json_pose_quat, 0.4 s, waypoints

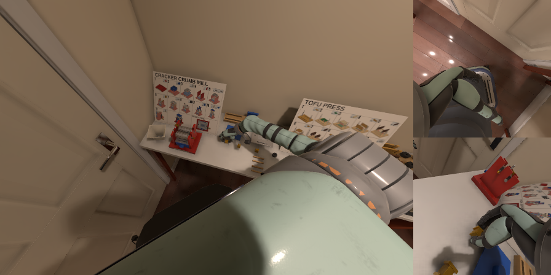R 364 -337 875, 0 0 -100, 66 75 0, 27, tips 13 19 105, 18 59 105, 4 59 106. L 160 204 618, 53 -68 -51, 27 -43 86, 81, tips 13 10 103, 18 -89 104, 3 -90 105. Base. Head -29 57. Camera 52 -35 1563, 47 -26 -84, -48 -88 0
{"right": {"position": [0.364, -0.337, 0.875], "rotation": [0.000, 0.355, 0.935, -0.001], "gripper": 0.027, "thumb": [0.013, 0.019, 0.105], "index": [0.018, 0.059, 0.105], "middle": [0.004, 0.059, 0.106]}, "left": {"position": [0.160, 0.204, 0.618], "rotation": [0.464, 0.828, 0.260, 0.176], "gripper": 0.081, "thumb": [0.013, 0.010, 0.103], "index": [0.018, -0.089, 0.104], "middle": [0.003, -0.090, 0.105]}, "base": [0.000, 0.000, 0.000], "head": [-0.499, 0.999]}

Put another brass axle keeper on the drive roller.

{"right": {"rotation": [0.002, 0.359, 0.933, 0.003], "gripper": 0.013, "thumb": [0.013, 0.027, 0.105], "index": [0.017, 0.052, 0.105], "middle": [0.004, 0.050, 0.106]}, "left": {"position": [0.160, 0.205, 0.618], "rotation": [0.465, 0.828, 0.258, 0.176]}, "base": [0.000, 0.000, 0.001]}
